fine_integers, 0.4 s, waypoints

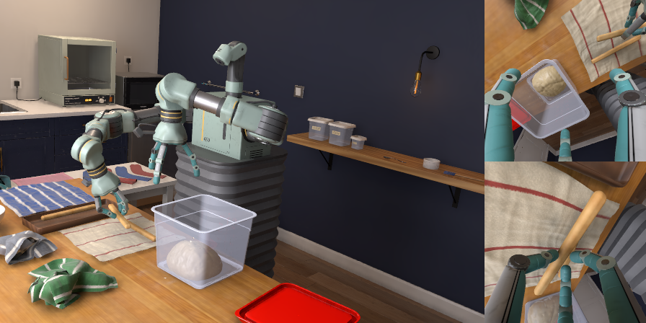R 500 -13 973, -43 12 -90, -86 24 45, 20, tips 0 -21 146, 14 9 146, -14 9 145. L 495 234 1173, 0 0 -100, 0 -100 0, 142, tips 0 82 147, 71 -41 147, -71 -41 147. Base. Camera 1334 1316 1579, -70 -67 -25, -70 71 9
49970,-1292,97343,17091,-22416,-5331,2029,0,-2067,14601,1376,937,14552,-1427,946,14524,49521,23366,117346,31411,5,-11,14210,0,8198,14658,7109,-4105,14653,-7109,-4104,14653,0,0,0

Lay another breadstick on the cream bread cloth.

49141,1397,96114,18953,-20317,-4890,561,0,-1834,14534,1224,679,14454,-1313,733,14441,49514,23378,117344,31408,5,-31,14210,0,8202,14656,7109,-4105,14653,-7110,-4105,14652,-11,-14,-3
